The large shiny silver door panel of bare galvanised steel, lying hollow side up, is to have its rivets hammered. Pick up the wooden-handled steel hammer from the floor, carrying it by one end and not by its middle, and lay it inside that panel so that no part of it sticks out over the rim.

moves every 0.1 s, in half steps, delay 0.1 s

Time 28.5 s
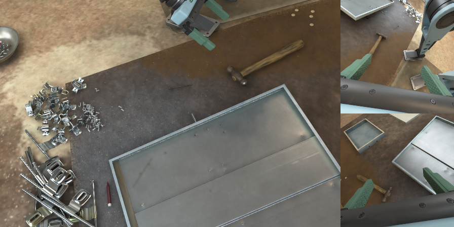C553 R519696467571564471463499407110e440605519 L591684550431564465440477576110e591637636

hold
R500504500 L500504500
R500516500e504516506 L500516500e494520498
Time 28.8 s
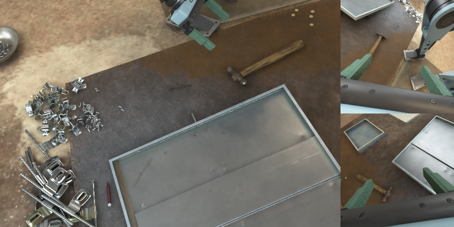C553 R519696467571564471463499407110e440605519 L591684550431564465440477576110e591637636

R497532501e506530508 L498532499e492540497
R499544502e509542511 L497546501e494550498
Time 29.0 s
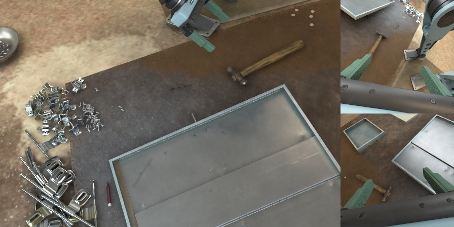C553 R519699467571564471463499407110e441607519 L591687551431564465440477576110e591638636

R500550500e516550516 L500550500500500500500e495550496
R500550500e516550516 L500548500e497548497
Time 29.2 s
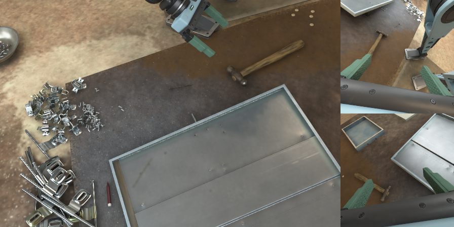C553 R518702467571564471463499407110e442611520 L591691551431564465440477576110e590644636

R501542498e511542510 L500542500e499546497
R500538500e510538508 L500538500e498544499
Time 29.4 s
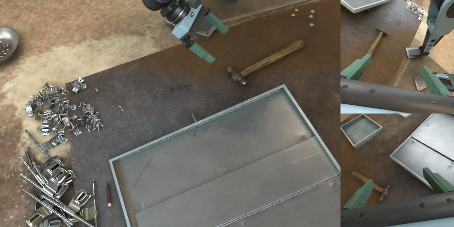C553 R518709467571564471463499407110e444617522 L591698551431564465440477576110e590649635

R501536498e510538508 L501536498e498542499
R501538498e511540510 L501538498e499542497
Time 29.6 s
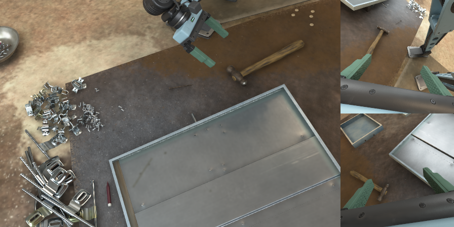C553 R518713467571564471463499407110e445621523 L591702551431564465440477576110e589654635

R502538501e511540510 L500538500e499540497
R502540501e512538508 L502538501e498538499
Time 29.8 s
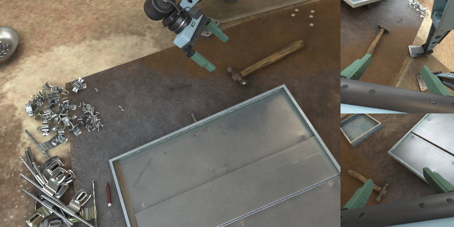C553 R519717467571564471463499407110e446626524 L591705550431564465440477576110e589658635

R500538500e512538508 L503538499e497536497
R500534500e512534508 L501534498e495534496
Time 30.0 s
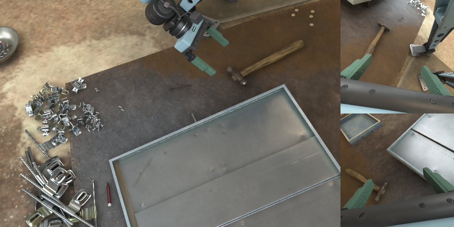C553 R519722467571564471463499407110e448630525 L591710551431564465440477576110e589663635

R500524500e506526506 L500524500e494526498
R500512500 L499512502e494514500
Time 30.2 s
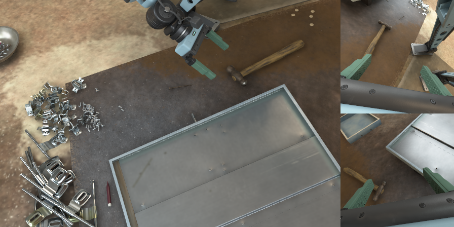C553 R519725467571564471463499407110e449634526 L591714550431564465440477576110e588666634

R500504500
hold
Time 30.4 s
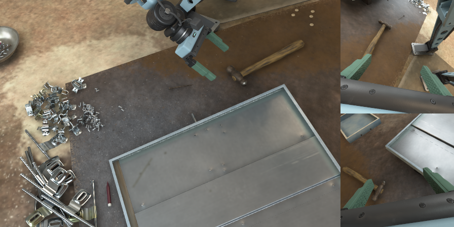C553 R519726467571564471463499407110e449635527 L591714551431564465440477576110e588668634

hold
hold
R509508511495496509500
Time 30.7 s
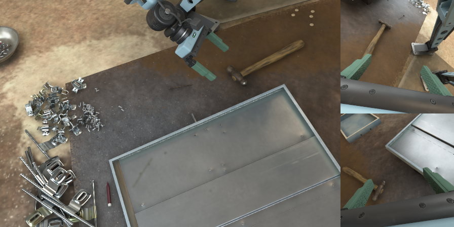C553 R519726467571564471463499407110e449635526 L591715551431564465440477576110e588668634

R516516522490492516500
R518518527489490520500
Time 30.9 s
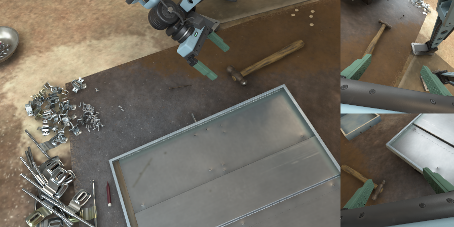C553 R520727468570565471464497407110e449635526 L591715551431564465440477576110e588668634

R519516525489488520500
R521514526487486519500e483476371
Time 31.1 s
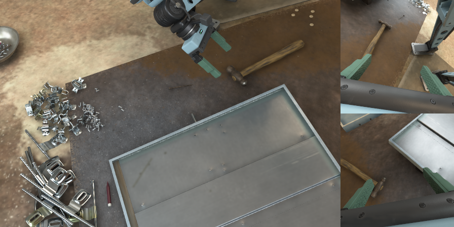C553 R522729471565570470469489406110e447634521 L591715551431564465440477576110e588668634

R524516534486486523500e503484349
R522520539486484527494
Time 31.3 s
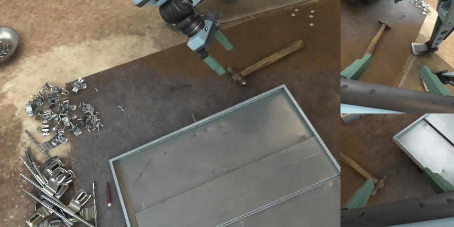C553 R525731475562573470475482405110e445631508 L591715551431564465440477576110e588668634

R521524543485480531500
R523524544487478532494
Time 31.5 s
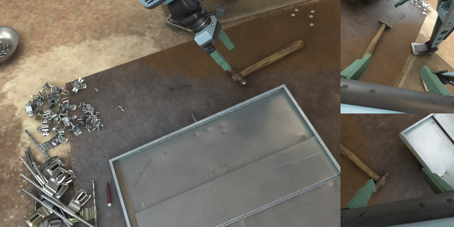C553 R527733479556577470483474405104e447631494 L591715551431564465440477576110e588668634

R525522544489478532500
R525522544490478530494
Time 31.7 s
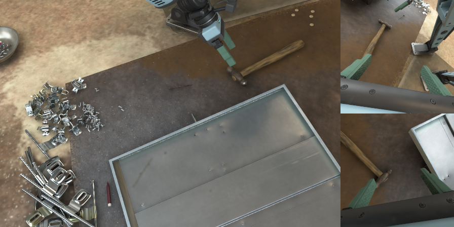C553 R530736484549582470495468405099e452634487 L591715551431564465440477576110e588668634

R527522543490478528500
R528524541492478529495
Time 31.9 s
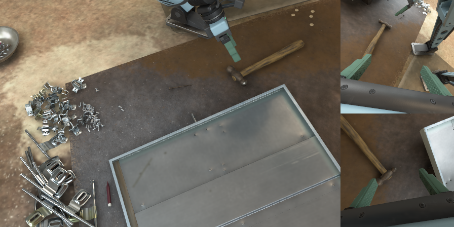C553 R532738488542586470506464407093e456638484 L591715551431564465440477576110e588668634

R529526539492476529500
R529528538494476530495
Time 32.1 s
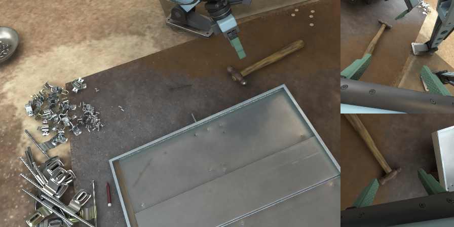C553 R535741493535589470518463409088e461643484 L591715551431564465440477576110e588668634

R528532535495476528500e566544487
R528534531495476528500e576540475
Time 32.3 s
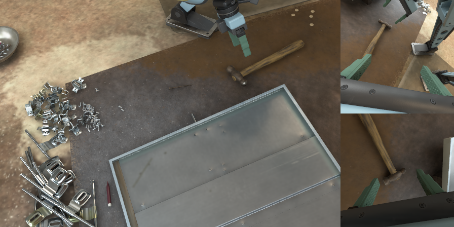C553 R538743496529591471527463411083e466648485 L591715551431564465440477576110e588668634

R521530518496480524500e567530477
R515524512500486517500e553520482
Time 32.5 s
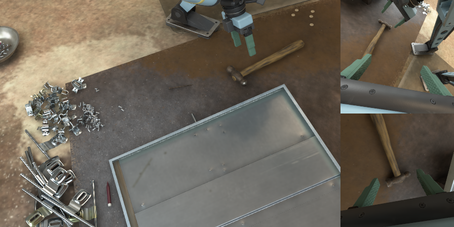C553 R541747499522593471539464415083e475652482 L591715551431564465440477576110e588668634

R509514505501492509500e529510489
Re510504495
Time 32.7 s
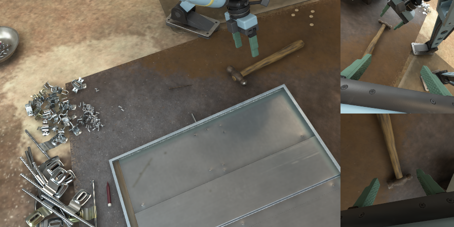C553 R542750500517594472546467418083e481655480 L591715551431564465440477576110e588668634

hold
hold
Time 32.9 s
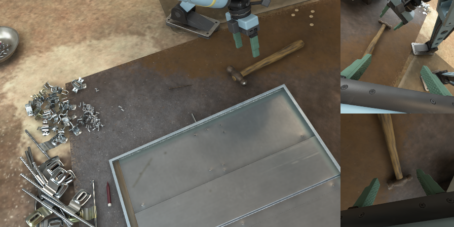C553 R543750501516595472547467418083e482655480 L591715551431564465440477576110e588668634

R498520493500500500485e513502494
R497544484500500500467e527506488
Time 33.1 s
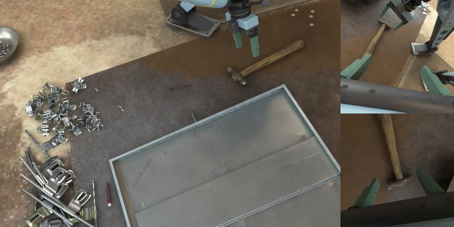C553 R543751500516595472547467418081e482655480 L591715551431564465440477576110e588668634

R498556476e537508483
R498558476500500500484e535510491
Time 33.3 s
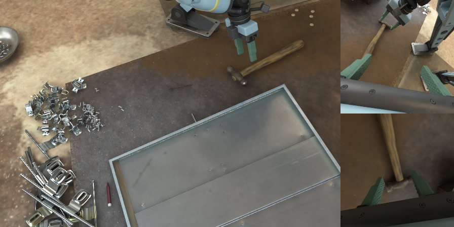C553 R542755499516595472547467418060e485656478 L591715551431564465440477576110e588668634

R496548480e523508501
R494536485500500500496
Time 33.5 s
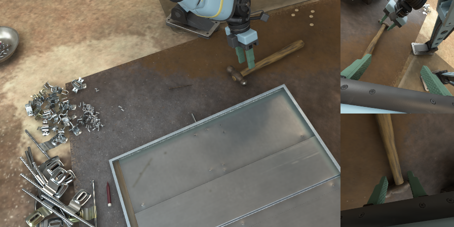C553 R542763496516594471547467418044e489657477 L591715551431564465440477576110e588668634

R496528488
R498524489
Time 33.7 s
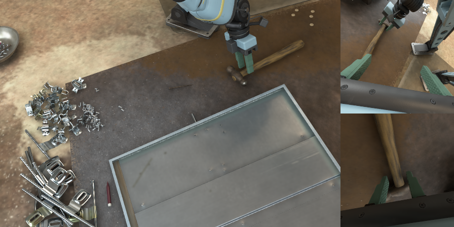C553 R541766494516594471547467418040e491658478 L591715551431564465440477576110e588668634

R499514491
hold
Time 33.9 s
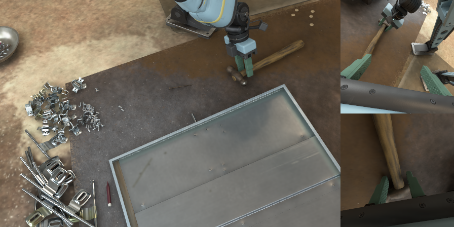C553 R541768493516594471547467418040e491659479 L591715551431564465440477576110e588668634

hold
R500502500500500500460
hold
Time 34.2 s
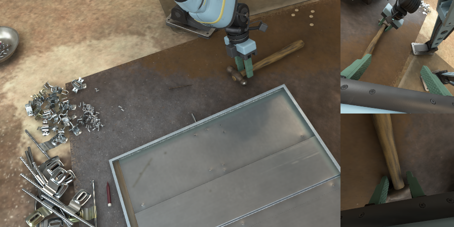C553 R541769493516595472547467418040e492659479 L591715551431564465440477576110e588668634

hold
hold
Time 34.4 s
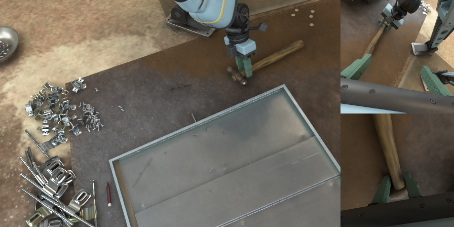C553 R541769493516595472547467418024e492659479 L591715551431564465440477576110e588668634

R500500500
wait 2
R498474499
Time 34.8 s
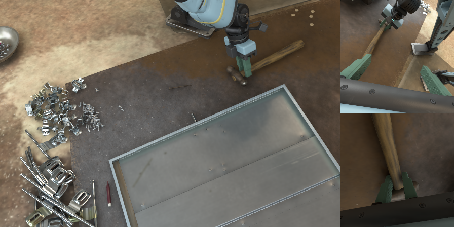C553 R541769493516594472547467418023e492659479 L591715551431564465440477576110e588668634

R496448494
R489424482501502496500
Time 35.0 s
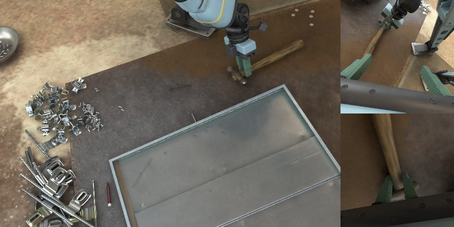C553 R541767493516595472547467418023e491658478 L591715551431564465440477576110e588668634

R481410468503506497500
R472410452503506497500
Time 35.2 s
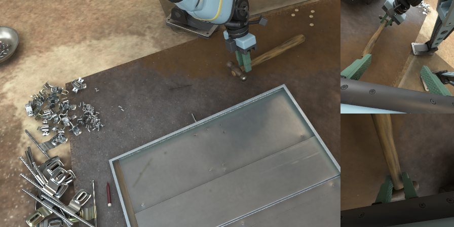C553 R540759491517594472547467418023e487654473 L591715551431564465440477576110e588668634

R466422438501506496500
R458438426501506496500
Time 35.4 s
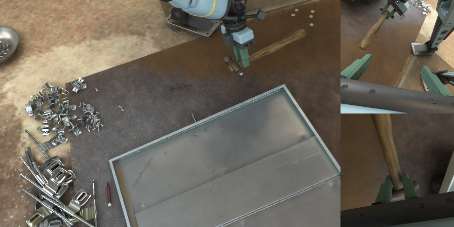C553 R537749486517595473544468416023e482647466 L591715551431564465440477576110e588668634

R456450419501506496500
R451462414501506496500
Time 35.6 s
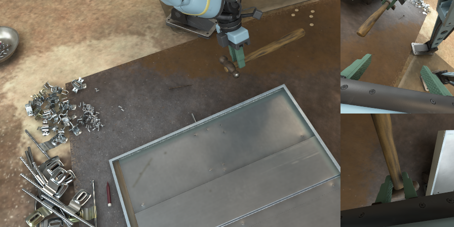C553 R533742478518595473542468415022e478638459 L591715551431564465440477576110e588668634

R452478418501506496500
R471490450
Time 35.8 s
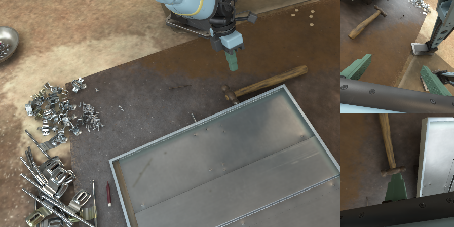C553 R527738469519594473539468414000e476629453 L591715551431564465440477576110e588668634

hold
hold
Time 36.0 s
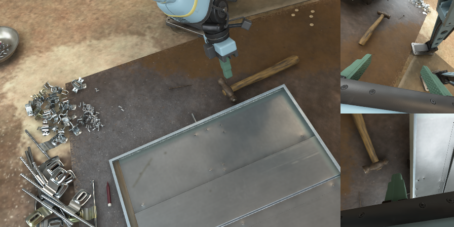C553 R524736463519594473538468413000e474624451 L591715551431564465440477576110e588668634

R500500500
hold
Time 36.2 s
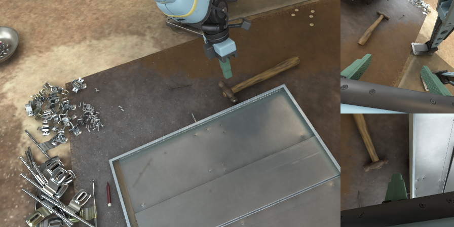C553 R524736463519594473538468413000e474624450 L591715551431564465440477576110e588668634

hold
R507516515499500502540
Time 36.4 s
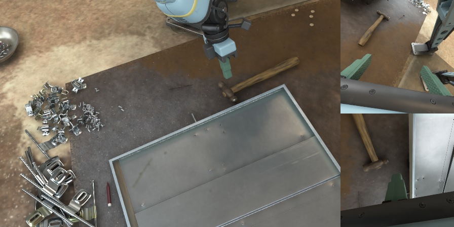C553 R524736463519594473538468413000e474624450 L591715551431564465440477576110e588668634

R514534532499498502540
R520552547499496504540
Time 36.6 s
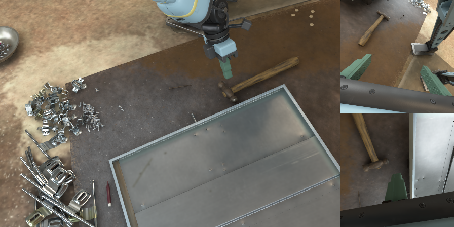C553 R524737464519594473538468413004e475626451 L591715551431564465440477576110e588668634

R525564557496496505539
R527570562496496507500
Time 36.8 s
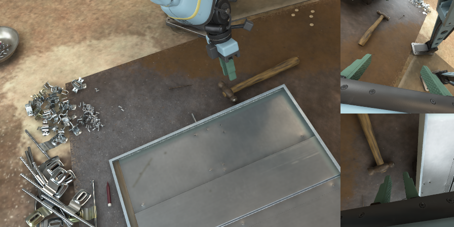C553 R526743469518595473540468414033e476632455 L591715551431564465440477576110e588668634

R525570555498496506500
R520568528499498504491
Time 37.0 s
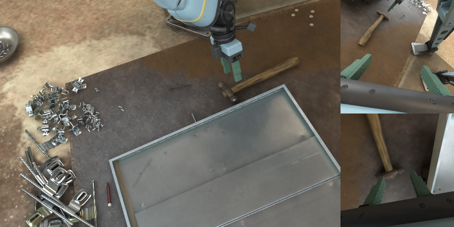C553 R529751475516594472542467415058e479641462 L591715551431564465440477576110e588668634

R514566503499498502485
R508552490
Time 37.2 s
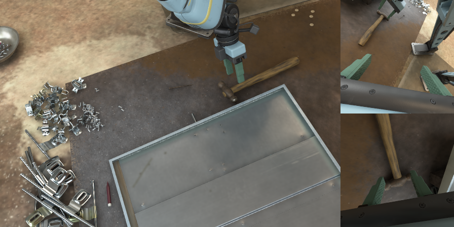C553 R531756479515595471543468416057e483648467 L591715551431564465440477576110e588668634

R500536487500500500495
R496528486
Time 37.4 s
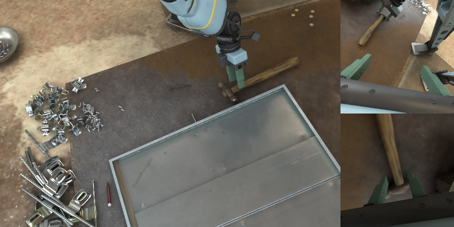C553 R532763478515595471544467416043e486651469 L591715551431564465440477576110e588668634

R496526488
hold
